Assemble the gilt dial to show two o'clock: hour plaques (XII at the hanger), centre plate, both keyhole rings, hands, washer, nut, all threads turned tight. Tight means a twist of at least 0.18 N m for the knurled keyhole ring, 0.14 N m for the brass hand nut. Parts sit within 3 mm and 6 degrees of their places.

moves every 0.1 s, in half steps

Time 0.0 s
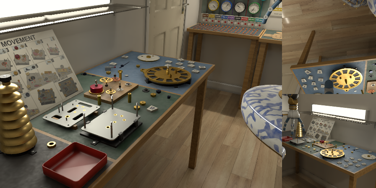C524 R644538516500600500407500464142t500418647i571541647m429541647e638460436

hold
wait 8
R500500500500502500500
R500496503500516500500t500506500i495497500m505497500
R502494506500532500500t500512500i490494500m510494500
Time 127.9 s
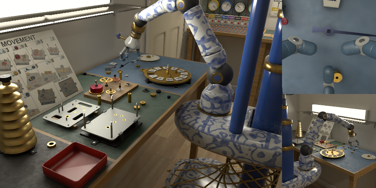C524 R478609610470594515575513564040t500472633i524514633m476513632e547522541

R449508525479564522500
R450508523480560520500
R452508522478558518500
R457508519477558516500
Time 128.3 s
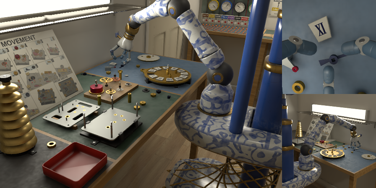C524 R467611615464592515592533520040t500472633i524514633m476513632e539528544

R460506516477560516500
R464506511478556514500
R470508507477550509500
R480506502482540506500
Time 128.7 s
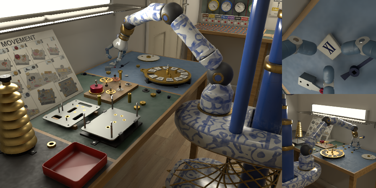C524 R460613618463592515589540476040t500472633i524514633m476513632e532534546

R487504499488530504500
R494502499494516502500
hold
hold
hold
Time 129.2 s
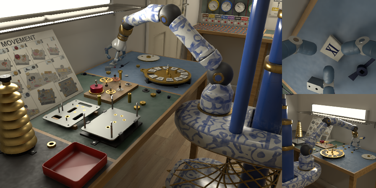C524 R459613618463592515585540465040t500472633i524514633m476513632e530536545

R500504500500500497500
R498508501498500494500
R498508501496500488500
R500508503495500486500
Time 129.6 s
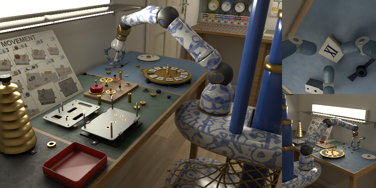C524 R459614618469594513587533465040t500472633i524514633m476513632e528539546

R500510500494500485500
R501508502494500482500
R498508501493500480500
R497508502492500479500
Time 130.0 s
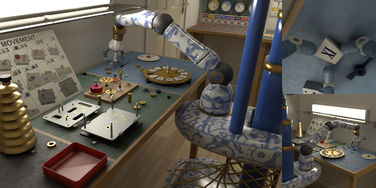C524 R459616618481598509591521463040t500472633i524514633m476513632e523547550

R497508502491500477500
R498510501491500477500
R501508502495500486500
R502502499498500497500
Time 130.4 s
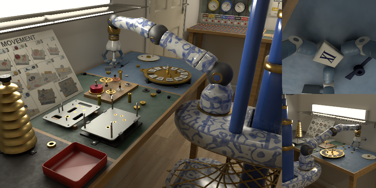C524 R459618618496600503593505463040t500472633i524514633m476513632e520560559

hold
hold
Rt500503500i497499500m502499500
Rt500505500i496498500m504498500
Rt500505500i496498500
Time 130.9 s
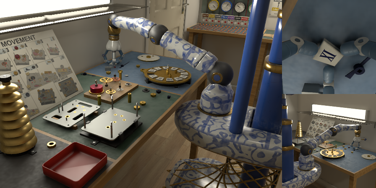C524 R459618618495600503593505463035t500475633i522513633m477513632e520560559

Rt500504500i496498500m504498500
Rt500503500i496498500m504498500
Rt500499499i499499499m501500499
Rt500501498i495497497m504498498
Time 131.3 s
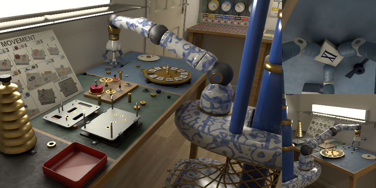C524 R459618618495600503593505463030t500477633i520511633m479511632e520560559

Rt500504496i492495494m508496495
R500500503t500506497i491495495m509495495
R499496508499498506500t500505498
R496492515498496514500t500504498m509496495
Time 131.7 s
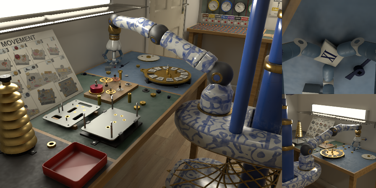C524 R458618619492600502593508463029t500478632i520510632m479510632e520560560

R497494520496494522500i491497495
R501496522498492528500
R511492512503490532500
R525488497506488533500
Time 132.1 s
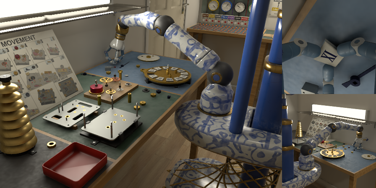C524 R459617623474596501592525469029t500478632i520510632m479510632e526550558

R540480476511486526500
R552472460516488518500e556406437
R565466443514488509500
R574466432511490502500
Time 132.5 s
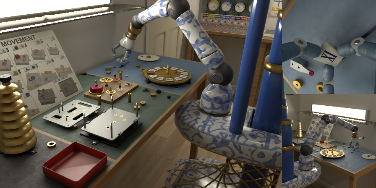C524 R469611614459591507589542481029t500478632i520510632m479510632e539529546

R579470421510490493500
R578476417506490488500
R575484419503492483500
R572488419499492478500
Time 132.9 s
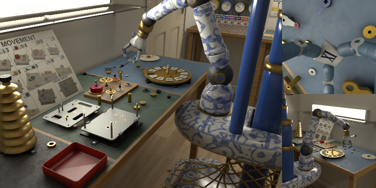C524 R488605594465593510593536491029t500478632i520510632m479510632e556516531

R568494417497492475500
R568498419497492475500i490498494m510496494
R565502419494492475500
R562506421493494473500
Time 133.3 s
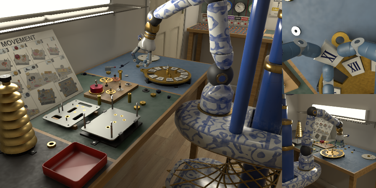C524 R502605575480598506598520497029t500478632i520510632m479510632e570511524

R552508435492494476500
R541510448493494480500
R528510463496496484500
R520508476498498487500t500503499i490498495
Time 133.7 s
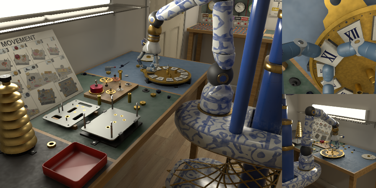C524 R511607565492600502600508501029t500478632i520510632m479510632e577510522

R509506489497500492500
R502502496498500497500
hold
Rm511497494
R501500502
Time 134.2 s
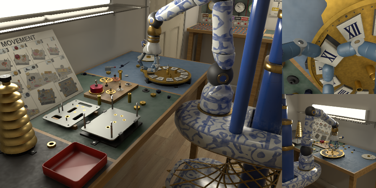C524 R512608564494600501600506501029t500478632i520510632m479510632e576510522

R501506502500498500500
R504514502
R503514500
R500510500
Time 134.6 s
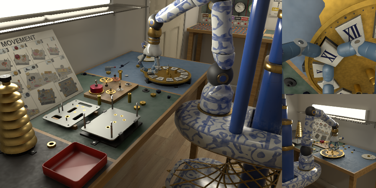C524 R512610564494600501600506502029t500478632i520510632m479510632e575510522

R500508500
R501506502m511496493
R500504500
hold
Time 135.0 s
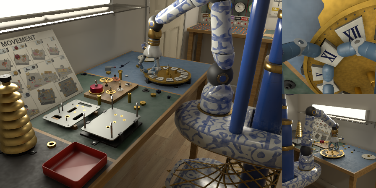C524 R512611564494600501600506502029t500478632i520510632m479510632e574510522

Ri489499495
Rt500502499
Ri492499496m509497495
R500498500t500501500i497499499m503499499
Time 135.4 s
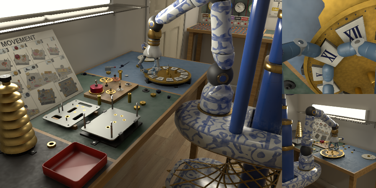C524 R512611564494600501600506502029t500478632i520511632m479510632e574510522

Rt500499500i501500500m499500500
R501496502m499501500
R501494502t500498500i502501500m498502500
R500494500t500494500i505503500m495504500
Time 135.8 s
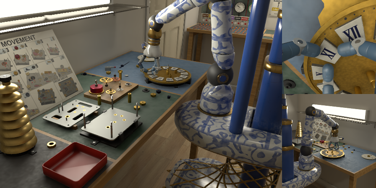C524 R512611564494600501600506502031t500477632i521511632m478511632e575510522

Rt500492500i506504500
R500494500m496503500
R500488500
R500482500i501501500
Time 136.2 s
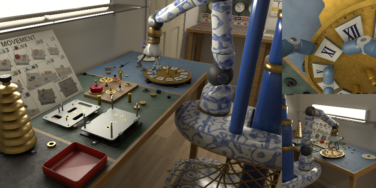C524 R512610564494600501600506502044t500470632i526514632m474514632e576510522

R500482500
R500490500
R500496500
hold
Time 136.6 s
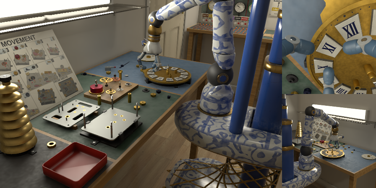C524 R512607564494600501600506502045t500469632i527515632m473515632e577510522

hold
R501500519502490499500t500501500i497499500m502499500
R504498539503480500500t500503500i496498500m504498500
R506498560503468500500i496498500
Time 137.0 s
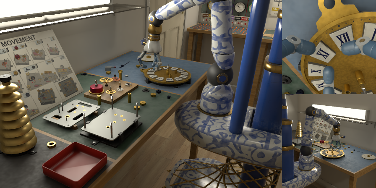C524 R513606570494600501599506513040t500471632i524514632m475514632e575510523

R507496579504460502500t500505500i496498500m504498500
R507498591507454503500t500502500i499499500m501500500
R507500596508450501500t500503499i496498498m504498498
R505502600507448500500t500499500i499500500m500500501
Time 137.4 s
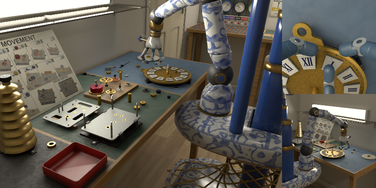C524 R514606590493600503588505547033t500475632i520512632m479512631e566512527

R504502601507448503500t500501500i497498499m503498499
R504502601508446501500t500501501i501500501m500500501
R502502599508446501500t500502500i498499500m502499500
R500504599508446501500t500504499i495497498m505497498
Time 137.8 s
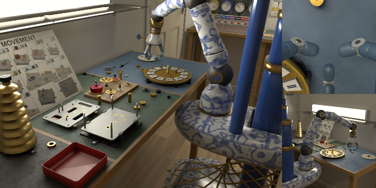C524 R515607613491599503562503579030t500476632i519511632m480511632e555518539

R497506598510446500500t500501500i501501500m500500501
R496506597510448500500i503502501m498501501
R496506597510446500500
R493508593510446500500
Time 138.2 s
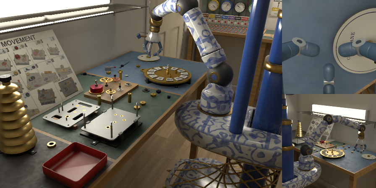C524 R514608632489599505530498595031t500477632i520512632m480512632e550527555

R491510587510448500500
R492510575509452499500
R493510559507456500500
R495508541506466501500
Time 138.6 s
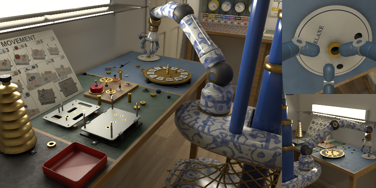C524 R513611650488599506490493599032t500476632i521512632m479512633e549538569

R497506527506476501500
R498504514504486499500
hold
hold
hold
